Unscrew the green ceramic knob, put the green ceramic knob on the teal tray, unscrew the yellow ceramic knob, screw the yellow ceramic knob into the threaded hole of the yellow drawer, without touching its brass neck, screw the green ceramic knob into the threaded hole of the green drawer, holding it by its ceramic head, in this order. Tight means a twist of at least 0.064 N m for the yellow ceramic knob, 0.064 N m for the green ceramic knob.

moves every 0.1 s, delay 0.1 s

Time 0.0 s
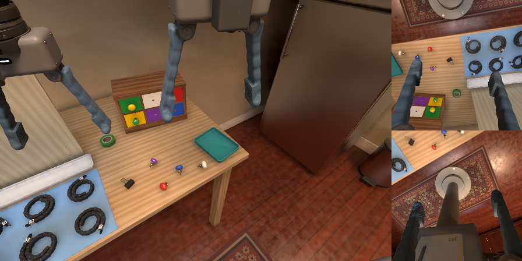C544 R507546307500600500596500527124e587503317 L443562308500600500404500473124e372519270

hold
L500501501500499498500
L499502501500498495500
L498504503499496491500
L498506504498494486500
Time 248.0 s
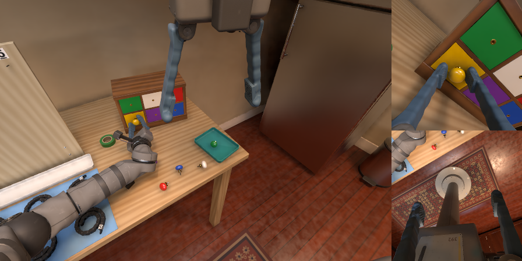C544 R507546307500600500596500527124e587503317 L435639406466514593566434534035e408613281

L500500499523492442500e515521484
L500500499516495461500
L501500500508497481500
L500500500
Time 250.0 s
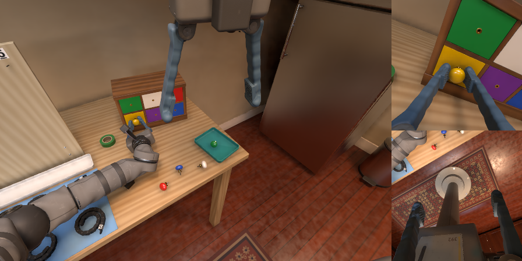C544 R507546307500600500596500526124e587503317 L435639406464513592591484538024e407608284

L500501502476509561500e496472518
L500501501476509562504e499474517
L500500501476509562500e500474517
L500500501476509562500e502473516
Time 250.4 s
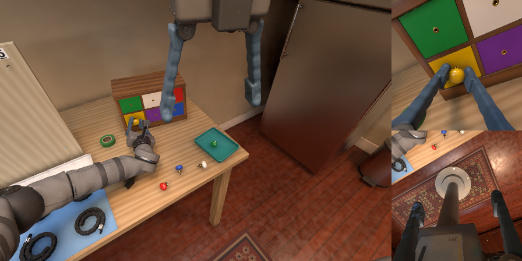C544 R507546307500600500596500527124e587503317 L435639407464513592576562521023e406599290

L500500501476508561500e504473516
L500500501476508561500e505473516
L499500501477508558504
L499500501484506541500
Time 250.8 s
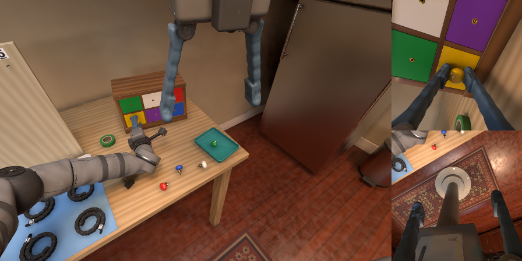C544 R507546307500600500596500527124e587503317 L435640407463512592501599488023e408588297

L499500501491503522511
hold
hold
hold
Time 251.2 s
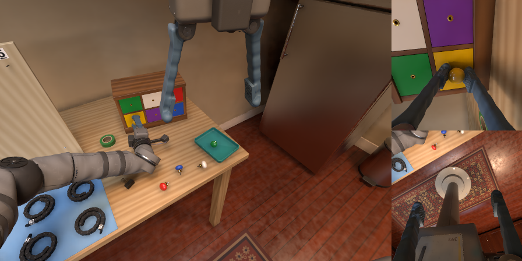C544 R507546307500600500596500527124e587503317 L434640407463512592481596480032e408585299

L500499501
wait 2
L500500500508497478500
L500500500517494456500
L499501499522492442500
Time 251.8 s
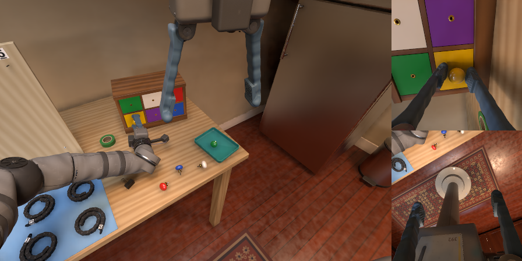C544 R507546307500600500596500526124e587503317 L435639407464512592488598483034e408586298

L499500499524492439500e493524485
L500500500524492439500e495523485
L501500499524492439500e497524484
L501500499524492438500e499526483
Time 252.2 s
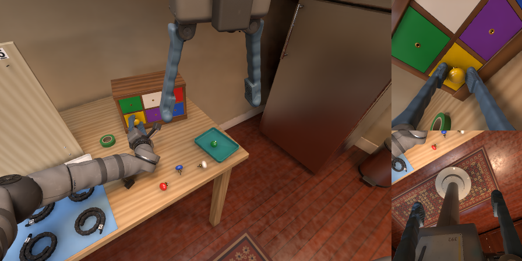C544 R507546307500600500596500527124e587503317 L435639407464513592566574515034e405597291

L500500499524492438500e500526483
L500500499524492439500e502525483
L500500499524492439500e504525483
L500500499524492439500e506525483
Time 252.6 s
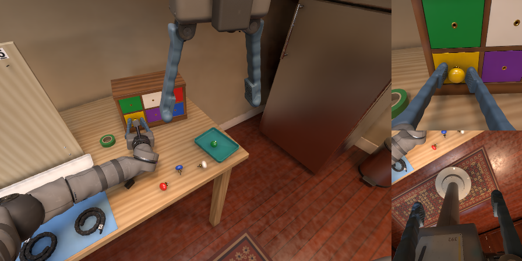C544 R507546307500600500596500527124e587503317 L435639407465514593593500536034e406606285

L500500499524492439500e509524483
L501500499524492439500e511524483
L501500499524492439500e513523483
L501500499524492438500e515523484
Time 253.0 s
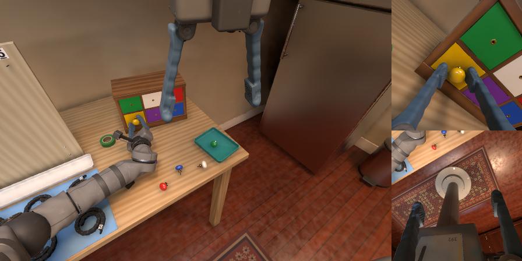C544 R507546307500600500596500527124e587503317 L435639406466514593566434534034e408613281

L500500499523492442500e515521485
L499500499516494460500
hold
L500500500502499495500
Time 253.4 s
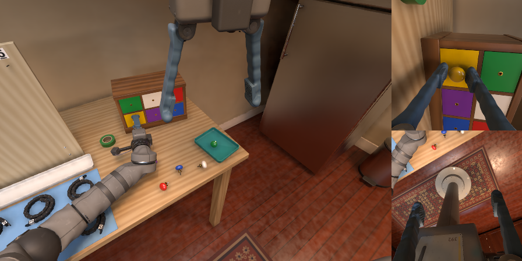C544 R507546307500600500596500527124e587503317 L435639406466513593503401514034e413620275

L500500500500500499485
hold
L500500500
hold
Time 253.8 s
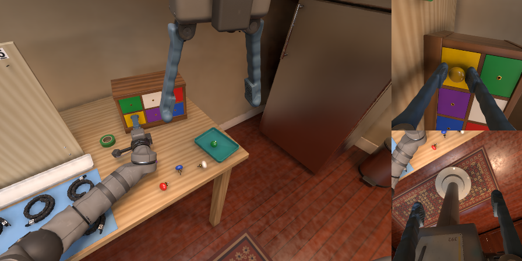C544 R507546307500600500596500527124e587503317 L435639406466513593498401513032e413620275

hold
hold
L500500500499501504500
L500500501492503522490
L500500501484506542500
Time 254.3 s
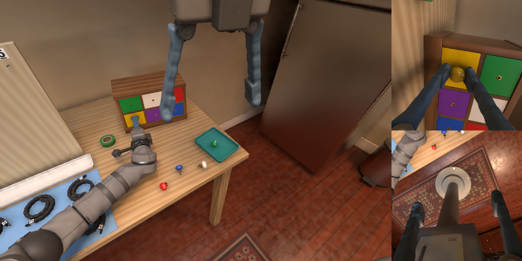C544 R507546307500600500596500527124e587503317 L435639406466512593502401514026e413620275

L500500501479507555500e486479516
L500500501477508560500
L500500502476508561500
L500501502476508562500
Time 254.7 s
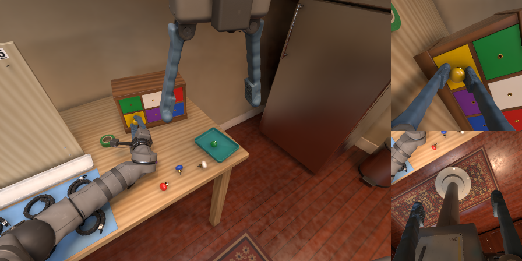C544 R507546307500600500596500526124e587503317 L435639406466512593556423531025e409614279

L500501502476508562500
L500501502476508562500e494474519
L500501502476508562500e495472519
L500501501476508562500e497472519
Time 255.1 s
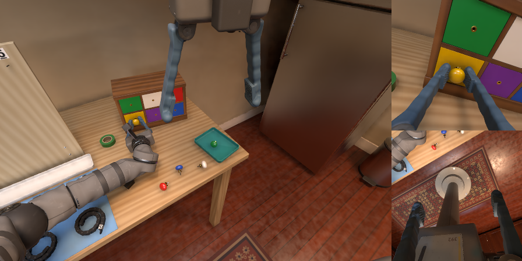C544 R507546307500600500596500527124e587503317 L435639407464513593593505535024e406604287

L500501501476509561504
L500501501476509561500
L499501501476508561500
L499501501476508562500
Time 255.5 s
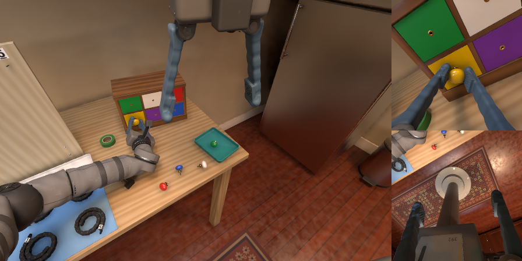C544 R507546307500600500596500527124e587503317 L435639407464513592570570517023e405596292

L499500501476508561504e506473516
L499500501478508558500e507473516
L499500500484505541500
L499500500491503522511
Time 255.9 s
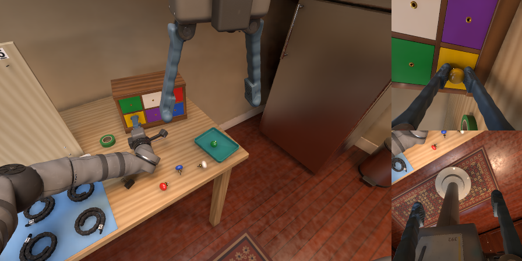C544 R507546307500600500596500527124e587503317 L435640407464512592501599488023e408588297

hold
hold
hold
L500499501502499496500
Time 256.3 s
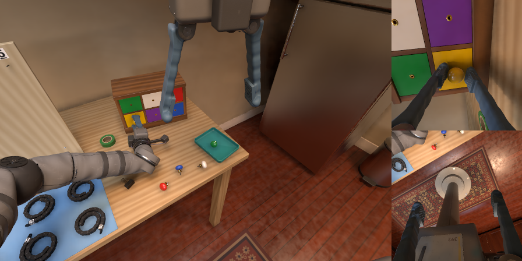C544 R507546307500600500596500527124e587503317 L434640407464512592481596480034e408585299

L500499501509497478500
L500499501516494458500
L499500500521493444500
L499500499523492439500
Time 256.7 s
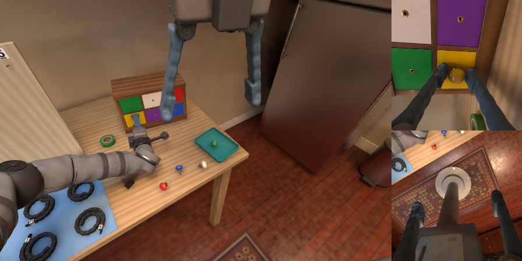C544 R507546307500600500596500526124e587503317 L435639407464512592505599489034e407588297

L498501499524492438500e495525484
L499501499524492438500e497524484
L500500499524492438500e499524484
L501500499524492438500e500525483
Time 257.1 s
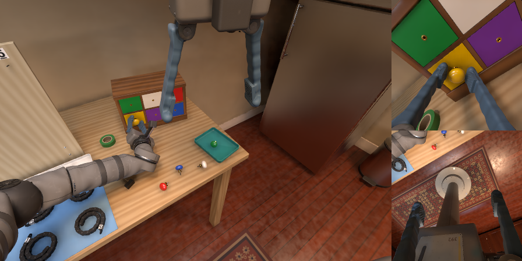C544 R507546307500600500596500527124e587503317 L434640407464514592572566519034e405597292

L501500499524492439500e503526483
L500501499524492439500e505525483
L500500499524492439500e506525483
L500500499524492439500e508524483
